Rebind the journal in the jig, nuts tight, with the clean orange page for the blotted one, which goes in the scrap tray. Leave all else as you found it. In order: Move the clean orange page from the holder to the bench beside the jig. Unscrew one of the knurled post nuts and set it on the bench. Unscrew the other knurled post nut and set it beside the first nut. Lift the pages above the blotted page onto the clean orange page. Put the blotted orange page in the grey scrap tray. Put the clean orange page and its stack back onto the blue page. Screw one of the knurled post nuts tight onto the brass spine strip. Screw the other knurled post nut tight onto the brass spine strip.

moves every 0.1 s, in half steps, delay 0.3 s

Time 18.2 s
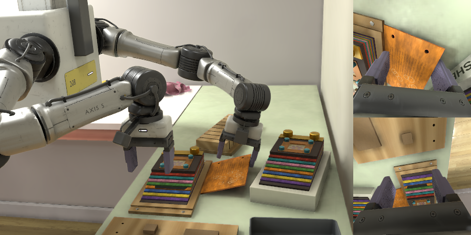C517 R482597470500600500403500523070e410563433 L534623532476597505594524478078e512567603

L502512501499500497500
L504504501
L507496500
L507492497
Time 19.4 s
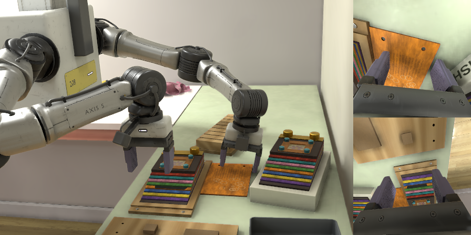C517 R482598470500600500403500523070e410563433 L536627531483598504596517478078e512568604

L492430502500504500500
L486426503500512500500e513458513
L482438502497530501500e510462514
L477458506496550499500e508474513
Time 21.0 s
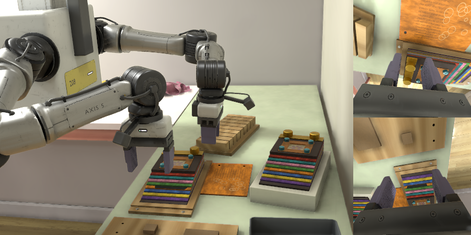C517 R482597470500600500403500523070e410563433 L517607536496600508466506406040e518557614

L470504506493590500500
L473502504493576500500e504492512
R500500500 L481502504494552501500
L489500502497532501500
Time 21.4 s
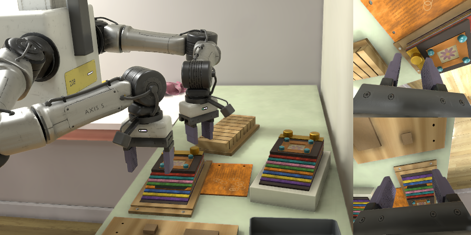C517 R482598470500600500403500523070e410563433 L510608537500600503413501450040e519557617

L494500501500516500500
L498500499
hold
hold
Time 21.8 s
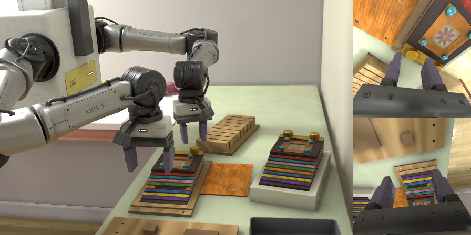C517 R482598470500600500403500523070e410563433 L507608538500600500402500482040e519556619

L500506500500500500493
L500512500
L500524500
L502530501
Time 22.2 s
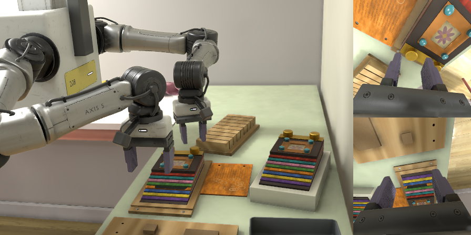C517 R482598470500600500403500523070e410563433 L507608538500600500401500483040e519556619

L502528501
L502518501
L500508500
hold
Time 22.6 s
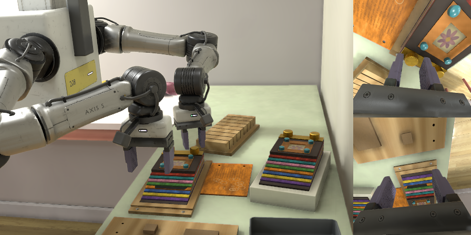C517 R482598470500600500403500523070e410563433 L507613538500600500401500484033e519558618

hold
L500500500500500500467
L500502500
hold
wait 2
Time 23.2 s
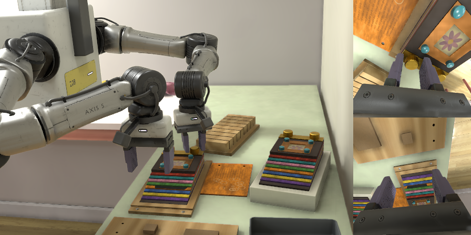C517 R482598470500600500403500523070e410563433 L507615538500600500401500483033e519560618

hold
hold
hold
L500500500500456500500
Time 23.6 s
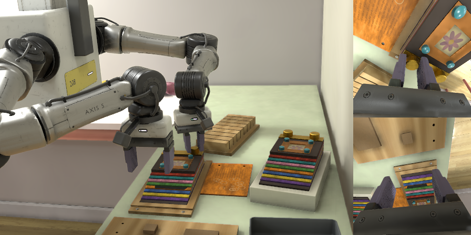C517 R482598470500600500403500523070e410563433 L507615538500600500401500483023e519560618

L500500500500410500500
L500500500500386500500
L500500500498384499500
L500500500498382499500e498514503
L500500500500382500500
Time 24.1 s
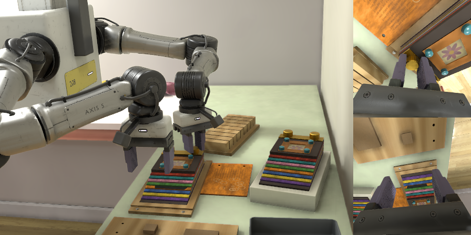C517 R482598470500600500403500523070e410563433 L507615538500600500415500447023e518561619

L498500499499382502500
L498500499500382500500
L498500499498382499500e497514501
L498500499498382499500
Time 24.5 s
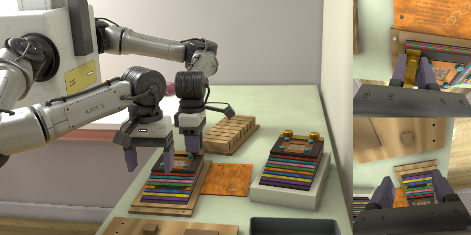C517 R482598470500600500403500523070e410563433 L507615538500600500482500402023e518564619

L498500499498382499500
L498500499498382499500
L498500499498382499500
L498500499498382499500
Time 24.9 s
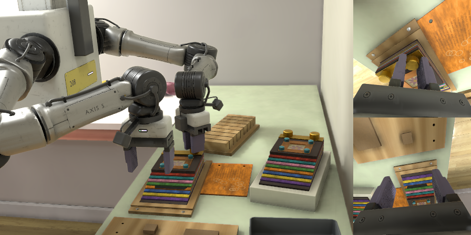C517 R482598470500600500403500523070e410563433 L507615538500600500561500421023e517568619

L498500499497382501500
L500500500498382499500e493520500
L500500500500382500500
L501500498500382500500
